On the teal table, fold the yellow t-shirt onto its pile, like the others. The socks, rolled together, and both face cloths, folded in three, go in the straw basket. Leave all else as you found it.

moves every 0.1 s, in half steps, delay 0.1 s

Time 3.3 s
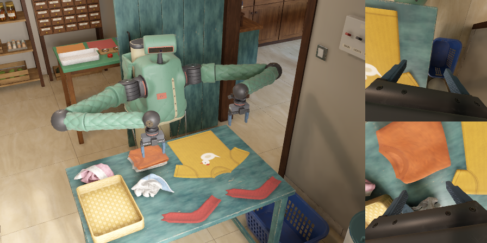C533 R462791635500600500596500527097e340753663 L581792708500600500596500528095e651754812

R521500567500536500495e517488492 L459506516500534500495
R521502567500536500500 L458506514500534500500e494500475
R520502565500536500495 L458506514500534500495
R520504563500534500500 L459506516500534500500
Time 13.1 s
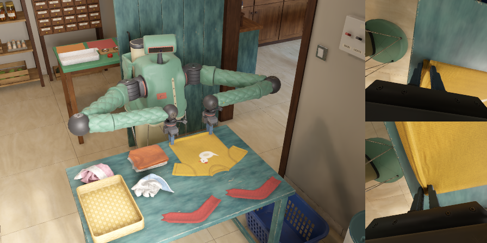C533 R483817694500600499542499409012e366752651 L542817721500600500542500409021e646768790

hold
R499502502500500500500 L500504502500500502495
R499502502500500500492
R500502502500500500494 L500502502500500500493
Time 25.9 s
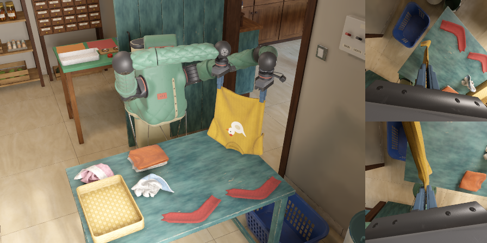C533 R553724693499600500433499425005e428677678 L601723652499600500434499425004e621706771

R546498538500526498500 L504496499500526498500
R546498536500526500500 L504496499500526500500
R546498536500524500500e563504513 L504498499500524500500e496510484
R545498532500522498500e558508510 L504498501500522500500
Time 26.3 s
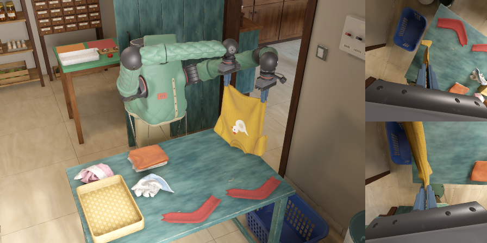C533 R564724701499600500421499439005e439674683 L603723651500600500421500438004e621708770

R540498529500520498500 L501496504500522500500
R535496526500518500500 L501496506500518500500
R530496523500516500500 L501496504500516500500
R526498520500514500500 L499498504500514500500
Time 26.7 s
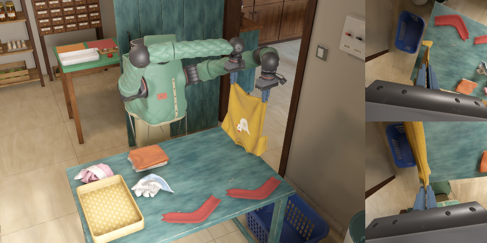C533 R572724706499600500414499449005e445673687 L604723652500600500414500449004e621708771

R520498516500512498500 L499498504500512500500
R515498513500508498500 L499498504500510498500
R511496510500506500500
R508498508500506500500 L497498503500504500500
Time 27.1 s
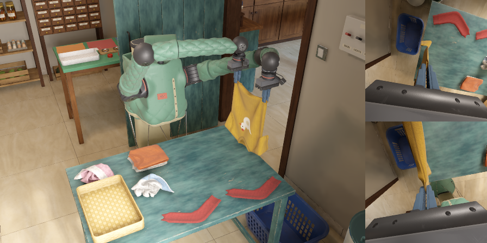C533 R577724709499600500410499456005e451672690 L604723652500600500410500456004e622709771

hold
L499496502500502500500
L496496501
hold
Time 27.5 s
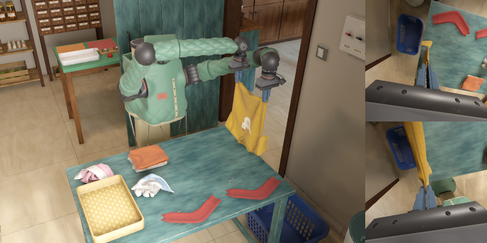C533 R577724710499600500409499458005e452672691 L604723653500600500410500457004e622709771

hold
hold
R496496501
L494496501
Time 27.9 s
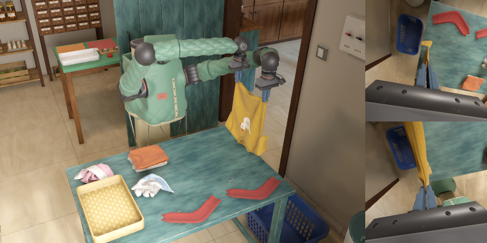C533 R577724710499600500409499458005e452672691 L604724652500600500410500457004e622709771

hold
hold
hold
R496498501
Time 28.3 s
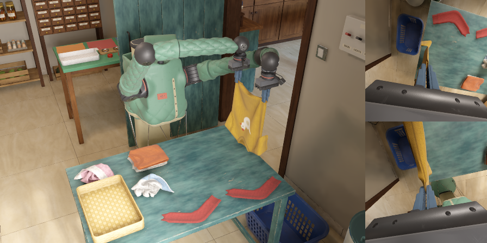C533 R577724709499600500409499458005e452672691 L604723652500600500410500457004e622709771

hold
hold
hold
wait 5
R492500500 L494500499
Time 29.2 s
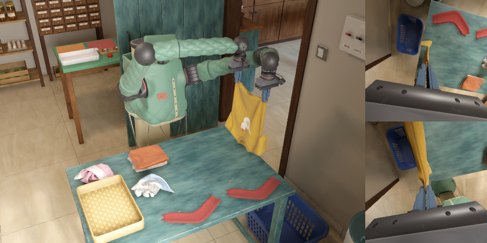C533 R577724709499600500409499458005e452672691 L604723652500600500410500457004e622709771

R490502500 L491502498
R485506498 L486506495
R484510496 L484510494e494508483
R480514493 L480514493e493508481
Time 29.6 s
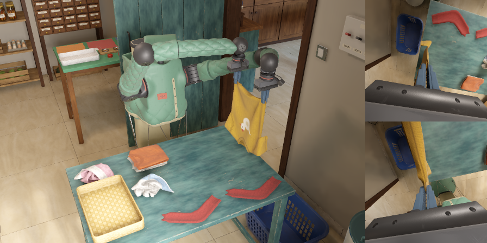C533 R575726709499600500409499458005e450672690 L603725652500600500410500457004e622710770

R477516491 L478514493
R473518490 L473518492
R471520491 L470520489
R469522489501500498500 L468524487
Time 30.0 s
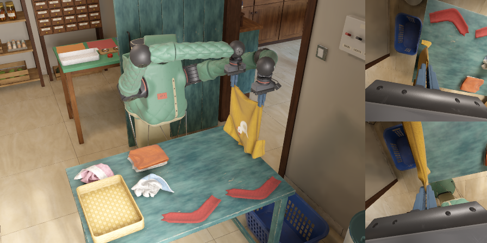C533 R571730707499600500409499458005e447673687 L598729650500600500410500457004e622710769

R464524486 L464526486501500498500
R461528485503500495500 L461528485503500495500e482508467
R461528485502500493500 L461528485502500493500
R459530485504500493500e462522470 L459528485502500493500
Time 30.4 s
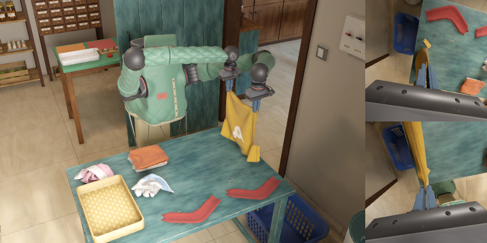C533 R563737703503600502409503458005e437676681 L591736646503600501410503457004e619712764

R459528485504500493500e462524470 L459528483504502493500
R461528485504500493500 L461528485504502491500
R461530485504500493500 L461528485502500491500
R461530485502500493500 L461530485502500491500
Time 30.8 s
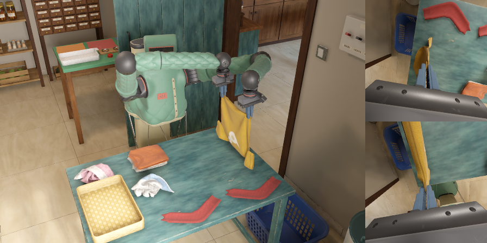C533 R557743700507600504410508458005e429678677 L584742643508600504410509458004e616712760

R459528485502500493500 L461530485504500493500
R461528485502500493495 L461528485504500493500e469510458
R461532485502500493500 L461530485502500493500e472510462
R461532485502500493500 L463530484502500493500e472514462
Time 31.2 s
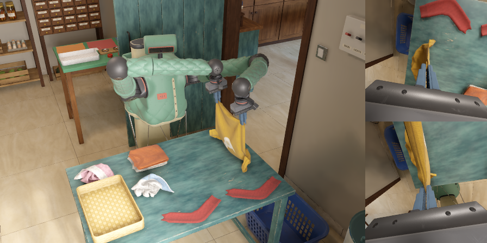C533 R549750697512599506410514458005e419683672 L576749639513599507411515458004e612713754

R464532486502500493500 L464532486503500495500e473520459
R466532486503500495500 L466532486503500495500e472518462
R466532488503500495500 L466534486502500493500
R464532488502500493500 L466532488502500493500
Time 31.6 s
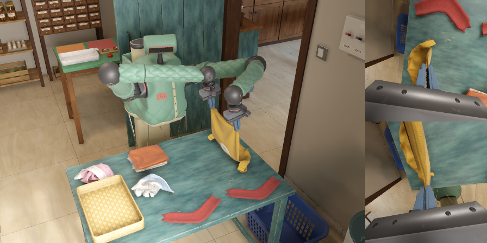C533 R540758693517598509411519458003e407689667 L568757635518598509412520458004e606714747

R464532486502500493500 L464532488502500493500
R464532486502500493500 L464532486
R468532487503500495500e464534480 L466532488503500495500
R468534487503500495500e465534482 L468534487502500493500
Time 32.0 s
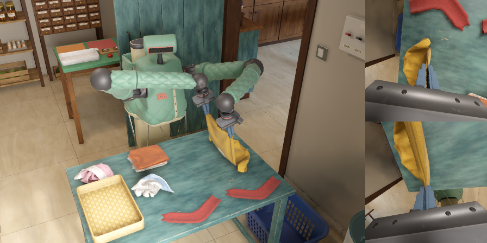C533 R534764690521597510412524459003e400694665 L561764632521597510412523458004e603716743

R468534487503500495500e465536482 L468534487502500493500
R467534490502500493500e463540482 L468534487502502493500
R469534489502500493500 L468534487
R468534487503500495500 L468534487501500496500
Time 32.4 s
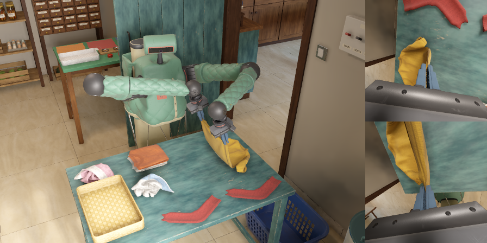C533 R527772687525596512413528459003e391700662 L554772629526596512413529459004e597719737

R469534489503500495500 L470534489502500493500e462520464
R469536489502500493500 L470534489502500493500e460520464
R469536489502500493500 L467534490502500493500e460524464
R468534487502500493500 L469534489503500495500e460528462
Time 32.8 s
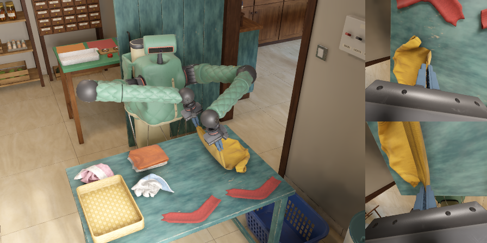C533 R520780684529594514414533460003e382707660 L548779626530594514415533460004e591721731

R468534487503502495500 L468534487502500493500
R469536489503500495500 L470536487502500493500
R470536489503500495500 L469538489502500493500
R470536489502500493500 L470536489503500495500
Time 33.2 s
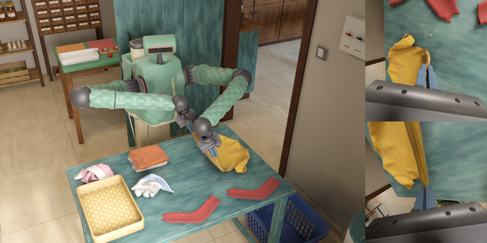C533 R513788681533593516416537461003e373715659 L541787622534593516416538460004e584725725

R469536489e464540496 L470536489501500496500
R469536489501500496500e467536498 L470534489501500496500
R470534489503500495500e467540498 L471536491501500496500
R470538489503500495500e467544498 L470538489503500495500
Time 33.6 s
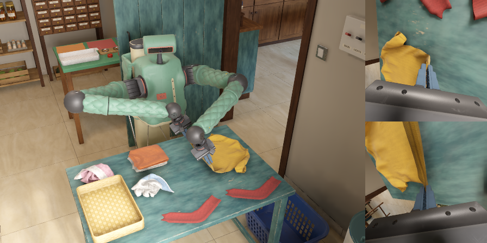C533 R506797677537591518417541462003e362723659 L534797619537591518418541461004e576730719

R470538489501500496500e467542500 L470538489501500496500
R473534490501500496500e471538501 L472534488501500496500
R475534492 L475534492
R475532492501500498500 L477530491501500498500
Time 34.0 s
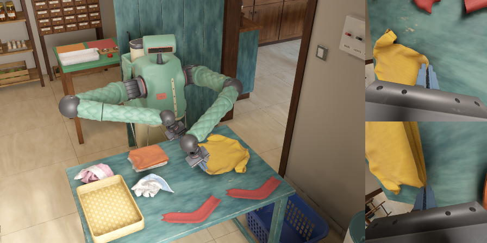C533 R500805674540590519419544462003e355730660 L528805616540590519419544461004e570735715

R478530493 L480528493501500498500
R482524494501500498500 L482524494e462528478
R484522496 L483522496500502498500
R487516497500500498500 L486516495500500498500
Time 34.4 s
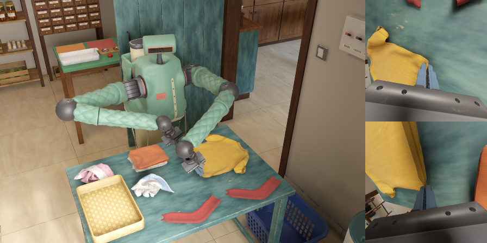C533 R496811672541589520419546463003e351735661 L524811614541589520420546462004e565738712

R489512497 L489514498500500498500
R491510498 L494510499
R494508499 L494506499
hold
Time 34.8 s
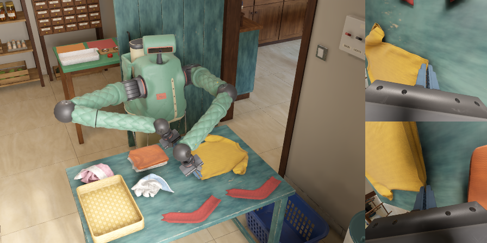C533 R494814672541589520420546462003e349737662 L522814613542589520420547462004e563740711

hold
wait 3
R503498503 L503498503
hold
R503496503 L503496503
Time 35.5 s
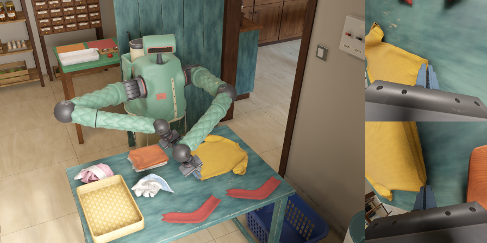C533 R494814672541589520420546462003e348737662 L522814613542589520420546462004e563741710

R503496503 L503496503
hold
hold
R500498502501500498500
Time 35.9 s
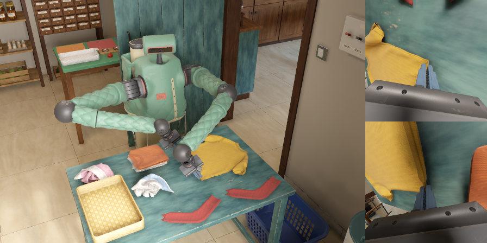C533 R494814672541589520420546462003e349737661 L522814613542589520420546462004e563741711

R500496502501500498512 L499496504502500500512
R500494502500500500500 L499492504
R499490502498500500528 L499490502500500500530
R496488501 L498488499
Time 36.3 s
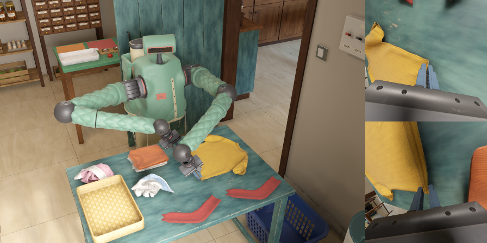C533 R494814672542588520420547463015e348738662 L522814613542588521420547462004e563741710

R491484498500500500512 L491484498500500500521
R484480496 L484480496
R480472493e478502512 L480472493
R480460493e481496513 L480460493
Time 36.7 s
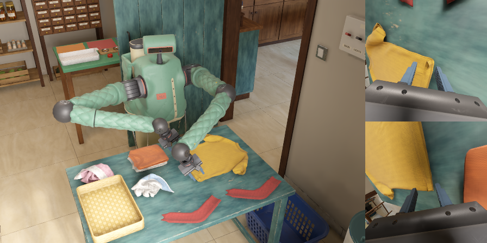C533 R492811671542589520420547462045e346738663 L520811612542588520420547462046e561740710

R484458494 L485456498498500500500
R491470498499498502500 L497462505497496503500
R496484501497494503500 L506470515493494506500e507490504
R500486500495490503500 L513462521492490510500
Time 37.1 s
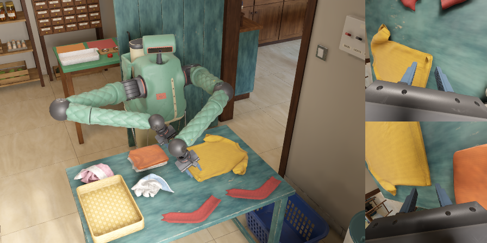C533 R489805669542589520420546462045e342736666 L517804611541589520420546461046e558737710

R496482501493488504500 L513450530489488513500
R494476501491486504500 L517442535487484515500
R492474502491482504500 L518444541487482515500
R492476502489480505500 L521452544487478514500e557486529
